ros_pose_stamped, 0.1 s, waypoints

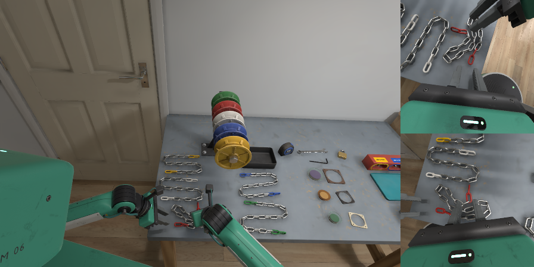R 502 -123 810, 47 32 -82, 56 -83 -1, 28. L 444 1 807, 25 -53 -81, -90 -43 0, 28. Base. Camera 77 -187 1636, 71 15 -69, 25 -97 5
right_pose: {position: {x: 0.5017, y: -0.1234, z: 0.8096}, orientation: {x: -0.914, y: -0.276, z: -0.285, w: 0.089}}
right_gripper: {position: 0.0279}
left_pose: {position: {x: 0.4435, y: 0.0007, z: 0.8070}, orientation: {x: 0.804, y: -0.509, z: 0.258, w: 0.165}}
left_gripper: {position: 0.0279}
base: {forward: 0.0000, left: 0.0000, turn_left: 0.000}

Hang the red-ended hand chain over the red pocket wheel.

right_pose: {position: {x: 0.5392, y: -0.1036, z: 0.7945}, orientation: {x: -0.914, y: -0.276, z: -0.285, w: 0.089}}
left_pose: {position: {x: 0.4474, y: -0.0312, z: 0.7933}, orientation: {x: 0.804, y: -0.509, z: 0.257, w: 0.165}}
base: {forward: -0.0001, left: -0.0004, turn_left: 0.000}
